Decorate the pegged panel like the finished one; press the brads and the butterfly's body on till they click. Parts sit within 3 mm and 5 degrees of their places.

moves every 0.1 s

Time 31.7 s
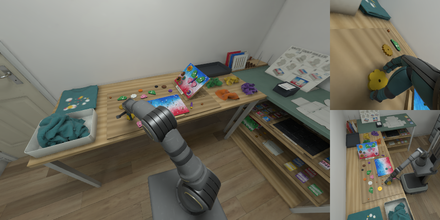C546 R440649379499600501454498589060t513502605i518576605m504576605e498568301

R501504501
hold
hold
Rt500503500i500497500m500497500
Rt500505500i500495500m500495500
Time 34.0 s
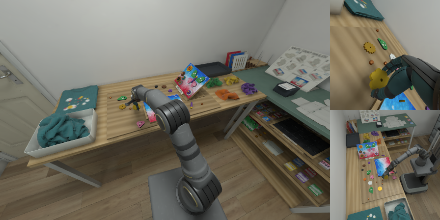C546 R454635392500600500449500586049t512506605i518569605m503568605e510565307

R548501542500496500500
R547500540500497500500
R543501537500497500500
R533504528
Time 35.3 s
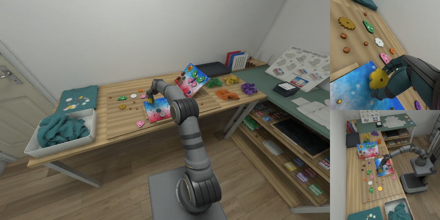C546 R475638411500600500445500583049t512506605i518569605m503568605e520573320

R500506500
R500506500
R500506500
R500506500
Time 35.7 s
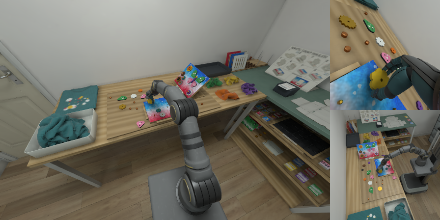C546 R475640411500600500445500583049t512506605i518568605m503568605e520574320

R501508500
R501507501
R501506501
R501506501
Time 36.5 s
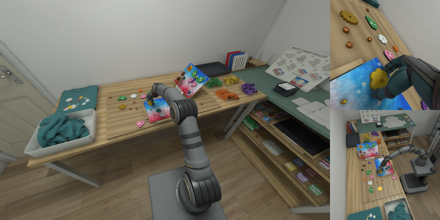C546 R475645411500600500445500583049t513506605i518568605m503568605e520575321

hold
hold
R501502500t500512499i500493499m501496499
Rt500501500i500499500m500499500
Rt500499500i500501500m500501500
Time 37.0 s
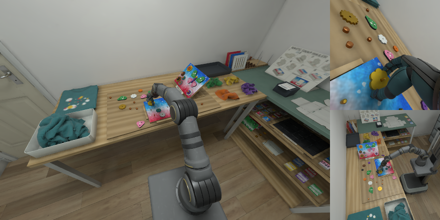C546 R475645411500600500445500583051t513505604i518569605m503568605e520575321

R500501500t500499500i500502500m500502500
R500499500t500499500i500503500m500503500
R500495500t500498500i500503500m500504500
R501487500i500503500
R501481500t501500500i500504500m500504500
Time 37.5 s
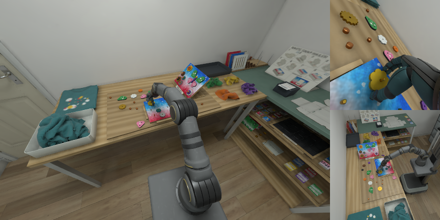C546 R475645411500600500445500583057t513502604i518572605m503572605e520574321

R501484500t500502500i500503500
Ri500501500
hold
hold
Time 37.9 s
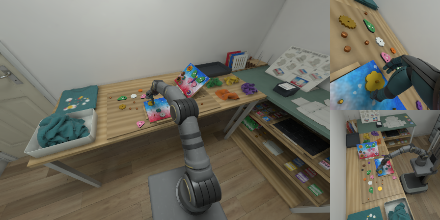C546 R475640411500600500445500583058t513504604i518575605m503575605e520573320

hold
R493498498500499500500t500506500i500493500m500494500
R483497496500498500500t500511500i500488500m500489500
R466493491500497500500t500512500i500487500m500488500
R453491487500496500500t500511500i500488500m500488500
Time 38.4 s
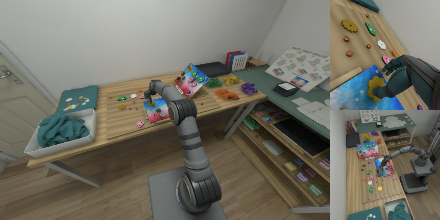C546 R471639410500600500443500582043t513511605i518566605m503567605e518574320

R441494483500496500500t500509500i500495500m500496500
R436501482500496500500t500503500i500496500m500496500
R435507482500496500500t500503500m500497500
R439510483m500499500
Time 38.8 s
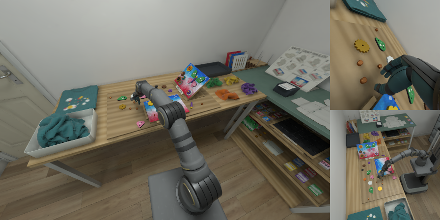C546 R449639404500600500439500579025t513520605i518557605m503558605e507579319

R453513486500498501500t501509498i500494499m500497500
R469514491t500502500i500499500m500499500
R485511496t500507498i500496499m500497499
Rt499497500i500503500m500500501
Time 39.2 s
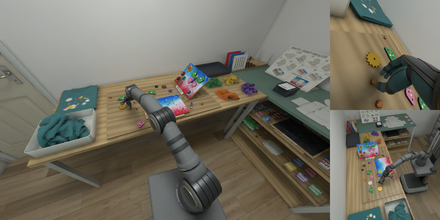C546 R436643400500600500438500578017t513525604i518554605m503556605e500585318

Rt500497501m500500501
Ri500503501
hold
R501500500
R501502500
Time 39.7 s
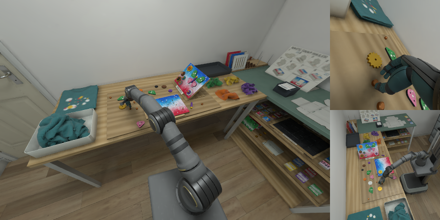C546 R435644400500600500438500578022t513522605i518557605m503556606e500585318

R501506500
R501509500
R501511500
R501511500
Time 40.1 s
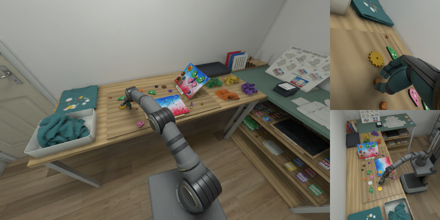C546 R435647400500600500438500578022t513522605i518557606m503556606e500586319

R501509500
R501506500
R501504500
hold
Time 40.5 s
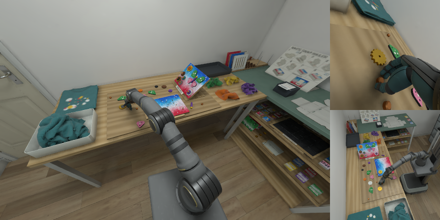C546 R435649400500600500438500578022t513522605i518557606m503556606e500587319

hold
hold
Rt500504500i500496500m500496500
Rt500507500i500494500m500494500
Ri500494500m500494500
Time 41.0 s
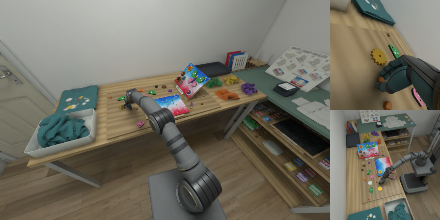C546 R435650400500600500438500578016t513525605i518553606m503553606e500587319

Rt500506500i500494500m500494500
Rt500501500i500499500m500494500
Rt500503499i500497499m500498499
Rt500508497i499495498m500498498
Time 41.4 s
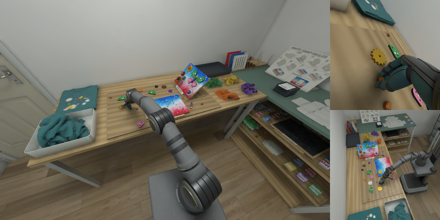C546 R435649400500600500438500578011t513526605i518551606m503548606e500587319

Rt501513496i499492498m501498498
R500498500t500511497i499494498
R501492500
R503484499m500496498
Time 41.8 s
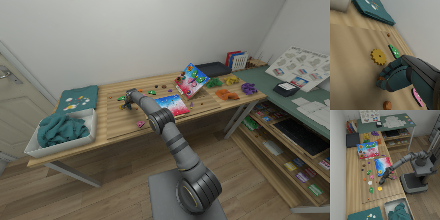C546 R435649400500600500438500578009t513528605i518550606m504549606e500587319

R511471497i500493498
R522463493
R538466489t501511497
R552478484
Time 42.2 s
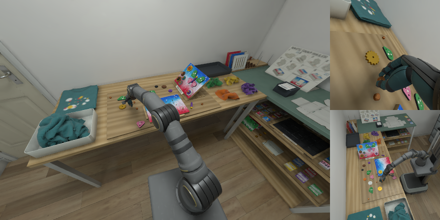C546 R440640398499600500438500578008t513528605i518549606m503549605e505577316

R560490481t501512496i499493497
R563498480t501513496i499492497
R564502480
R565503480m500496498
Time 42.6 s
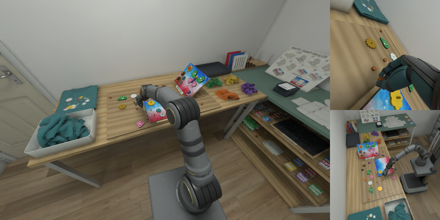C546 R462636391499600500438499578008t513528605i518549605m503549605e518563309

R565502480
R564501480
R562502481
R558503482
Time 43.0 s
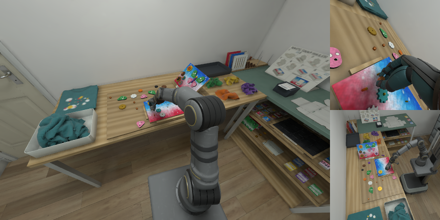C546 R484637384499600501438499578008t513528605i518549605m503549605e530555301

R546506486
R532508490
R517507495
hold
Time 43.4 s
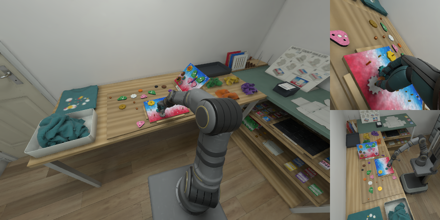C546 R497639380500600500438500578008t513528605i518549605m503549605e536553297

hold
hold
hold
R501501500498500501500
R501502501496500504500
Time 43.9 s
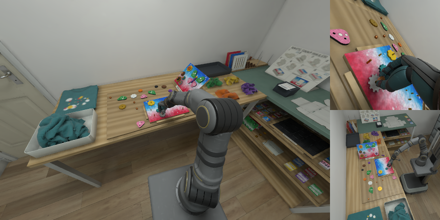C546 R498640380499600499438500578008t513528605i518549605m503549605e536553297

R501504501495500505500
R501505501
R501506501
R500505500
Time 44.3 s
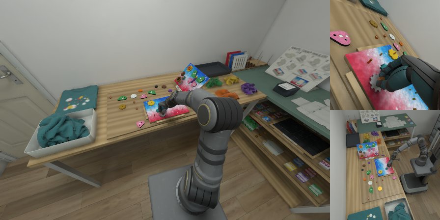C546 R498641380495600495438501578008t513528605i518549605m503549605e538555299

R500505500
R500506500
R501506500
R500499500
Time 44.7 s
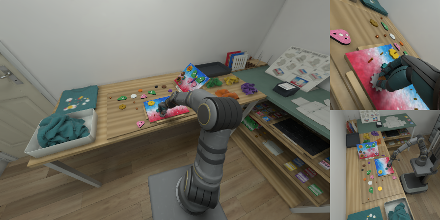C546 R496643380495600495438501578007t513529605i518549605m503549605e536556299

R500499500
hold
hold
hold
hold
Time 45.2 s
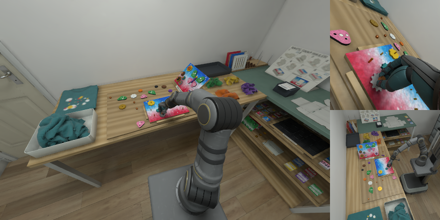C546 R498642380495600495438501578007t513529605i518549605m503549605e538555300

R500498500
R500497500
R500496500
R501496501
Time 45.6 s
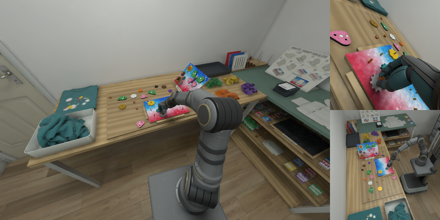C546 R498641380495600495438501578007t513529605i518549605m503549605e538555299

hold
Rt500513495m501497499
R500499500
hold
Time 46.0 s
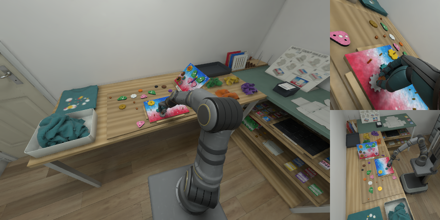C546 R498641380495600495438501578007t512529604i518549605m503550605e538555299

hold
hold
hold
R501500500501500500500
R501500499503500500500
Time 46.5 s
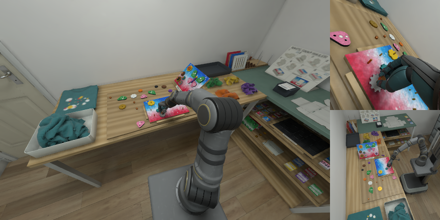C546 R498641380495600495438501578007t512529604i518549605m503550605e538554299

R500501499504500499500t502512496i499492497m500495499
R500503499
R500505500
R500506500
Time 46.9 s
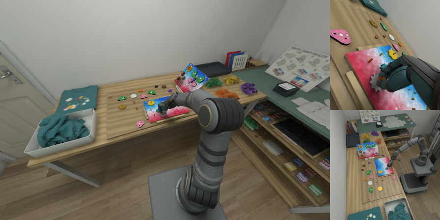C546 R498642380496600499438498578007t513529604i518549605m503549606e538554298

R500506500
R500506500
R500500500
hold
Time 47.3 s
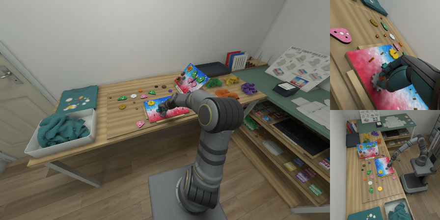C546 R496644379496600499438498578007t513530604i518549605m503549606e536555298

hold
hold
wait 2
R501498500
R501497500
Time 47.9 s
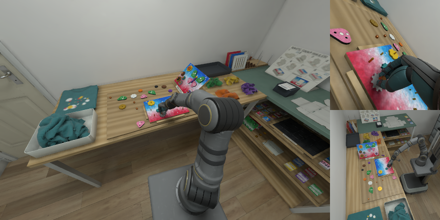C546 R498642380496600499438498578007t513530604i518549605m503550606e538554299

R501496500
R500496500
Rt500511496m501495497
hold
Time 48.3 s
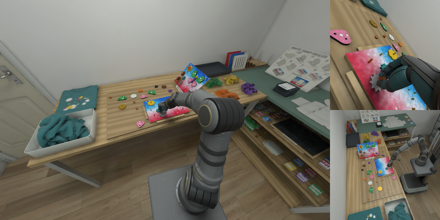C546 R498641380496600499438498578007t513530604i518549605m503550606e538554298

hold
hold
R500500500502500500500
R500500499506500499500
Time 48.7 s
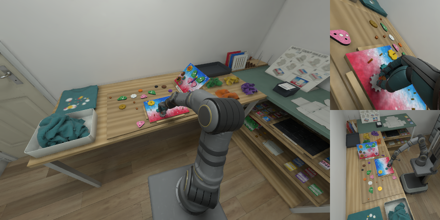C546 R498641380496600499438498578007t513529604i518549605m504550605e538554298

R500501498507500499500
R501502499
R501504500
R500505501
